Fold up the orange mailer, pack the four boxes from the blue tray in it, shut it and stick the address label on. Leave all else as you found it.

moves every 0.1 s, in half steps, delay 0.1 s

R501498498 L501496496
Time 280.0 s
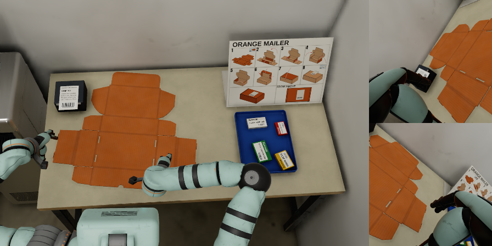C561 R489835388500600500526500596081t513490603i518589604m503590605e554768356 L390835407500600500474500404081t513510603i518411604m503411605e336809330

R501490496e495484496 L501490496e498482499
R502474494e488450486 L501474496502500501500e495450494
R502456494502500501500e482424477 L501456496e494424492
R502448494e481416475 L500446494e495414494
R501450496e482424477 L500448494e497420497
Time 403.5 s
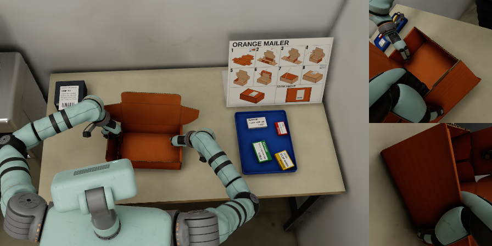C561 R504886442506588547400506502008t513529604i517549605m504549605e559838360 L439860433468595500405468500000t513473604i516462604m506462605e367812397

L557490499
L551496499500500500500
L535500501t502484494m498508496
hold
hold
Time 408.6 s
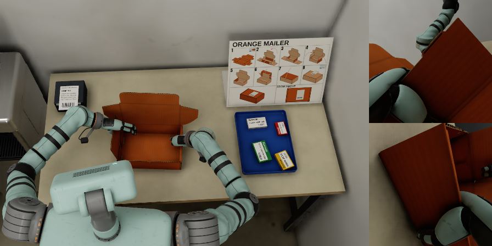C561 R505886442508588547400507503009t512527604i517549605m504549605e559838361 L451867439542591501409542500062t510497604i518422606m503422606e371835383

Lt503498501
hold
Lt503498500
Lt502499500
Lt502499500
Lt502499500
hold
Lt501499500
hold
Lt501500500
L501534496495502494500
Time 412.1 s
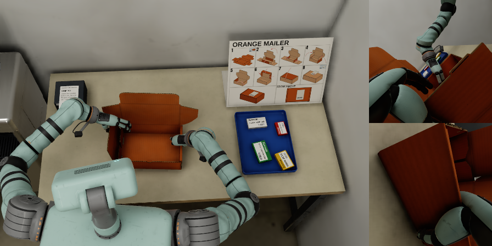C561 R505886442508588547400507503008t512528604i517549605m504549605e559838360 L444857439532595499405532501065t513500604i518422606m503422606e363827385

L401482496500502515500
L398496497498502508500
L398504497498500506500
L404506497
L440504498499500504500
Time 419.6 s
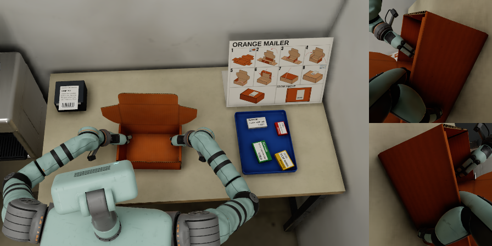C561 R505886442508588546400508504007t512529604i517549605m503549605e559838361 L445883441501587549400502499016t510472603i515444605m503444604e367839375

L492524506
hold
Lt506477489i503520492m501508498
Rt500504499
Lt505481492i501515494m500504499
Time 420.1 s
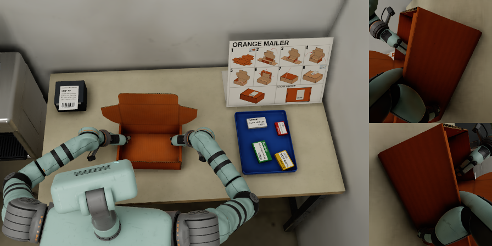C561 R505886442508588546400507504007t512529604i517549604m503549605e559838361 L445884442499587549400500498004t510468601i519452604m504451603e367839375

L497518501t504487495i496511496m500502499
L497522501t504491497i496508497m500501500
L497526503t504494499i498506498m500499501
L495528503t503496500i500504499
L495526503t503496500m500498501
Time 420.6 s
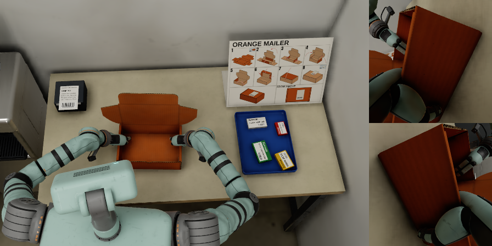C561 R505886442508588546400507504007t512529604i517549604m503549605e559838361 L445885442499588548400500498006t511471603i517453604m504451604e368839375

Lt502497499i500502499
L492524504t502497499
Lt502498499i500501500m500499500
Lt502496499i500502500m500501500
Lt502497500m500501500
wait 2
R500498500t500503499i500499500 L496510501t501498499i500501500
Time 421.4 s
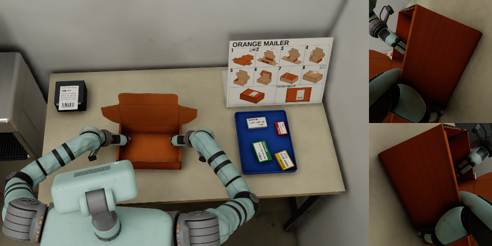C561 R505886442508588546400507504007t512529604i517549604m503549605e559838361 L445886442499588547400499498008t512472604i518453604m504450604e368839376

R501498498t500501500i500499500m500499500 L499498497t500499500
Rt500499500i500501500m500501500 L499498497t500501500i500499500m500499500
Rt500499500i500502500m500502500 L499498497t500501500m500498500
Rt500498500i500503500m500503500 Lt500502500i500498500m500497500
Rt500497500i500503500m500503500 Lt500503500i500497500m500497500
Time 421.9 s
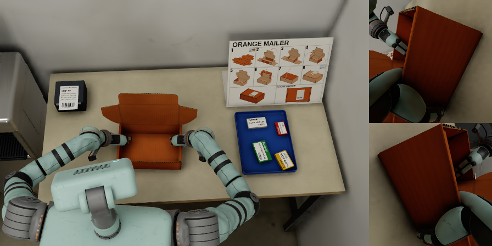C561 R505886442508588546400507504010t512528604i517550605m503550605e559838360 L445885441499588548400499498011t512474604i518452605m504449604e367839375

Rt500493500i500507500m500507500 Lt500505500i500492500m500495500
Rt500493500m500507500 Li500492500m500495500
Ri500505501 Lm500496501
Lt501502501i500497501
R501492496499500502500t501498500i500502500m500502500 L499494497499500497500t501503501i500496501m500497501
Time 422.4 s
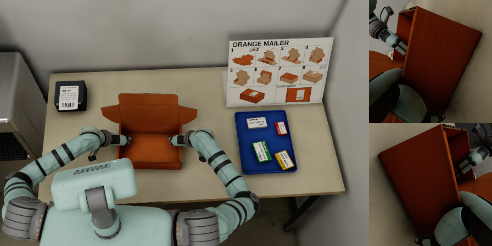C561 R505886442508588546400507504025t512520604i517558605m503558605e559838360 L445885441499588548400499498023t512478604i518443605m504442605e367839375

R501456490488500505500t501493500i501507500m500507500 L499456489486498498500t500508500i500492500m500492500
R502416482476500509500t500488500i501513500m500513500 L499416483473498498500t500507500i500493500
R507400477471502512500t500488500i500512500m500512500 L494400479467496498500
R519404474474508510500i500508500 L484402476466490495500
R555432473486524504500 L457420470472476489500
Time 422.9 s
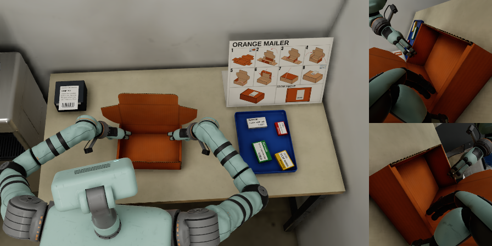C561 R506869438503595531400502505049t512509604i518571605m503571605e565830364 L444868438499595530400501495039t513486605i518435605m504434605e364832381

R591460472499542497500 L431440467478462485500e432478462
R607474475506550494500 L417452463481456481500
R610482485507552492500e544478434 L413454464483454482500
R609492507507554492500e526488452 L412456466483454482500
R606500529509554492500e511496472 L417460470485458483500
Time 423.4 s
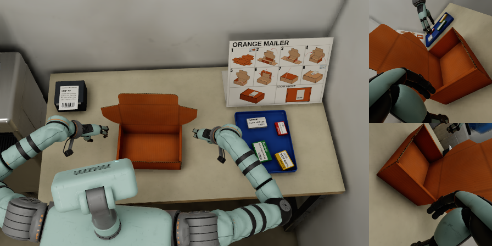C561 R532860433518594527411504545054t513506604i518573605m503572605e580820350 L424853428507599513410512458039t513487605i518435605m504434605e345823371

R601508547509552490500e498506493 L449476482490474491500
R596514560509552490500e488516513 L483492493
R596516568509552490500e478522529 L498498499498498499500
R595516570509550490500
R591514569509550490500
